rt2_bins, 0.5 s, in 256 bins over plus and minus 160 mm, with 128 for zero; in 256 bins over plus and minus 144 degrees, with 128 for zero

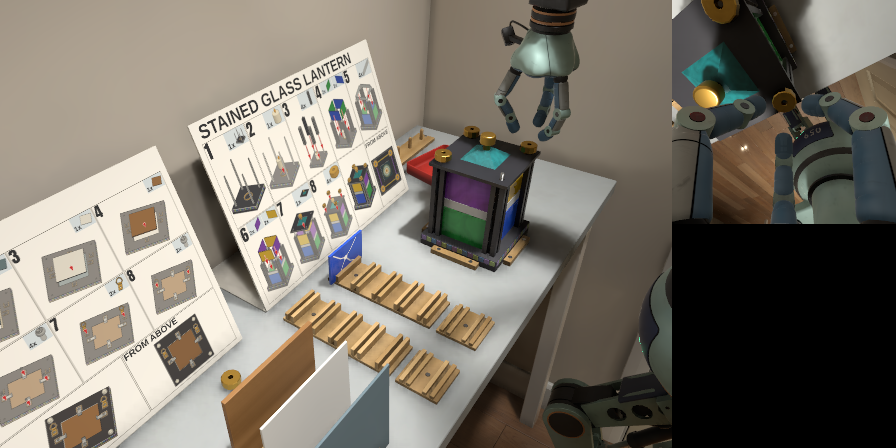R 273 -91 991, 0 0 -100, -94 -35 0, 38, tips 0 -27 146, 23 13 146, -24 13 147. Base. Camera 158 774 1396, 39 -71 -58, -89 -46 -3

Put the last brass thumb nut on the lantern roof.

0 142 174 139 128 128 136 187 128 128 128 128 128 128 128 128 128 128 128 128
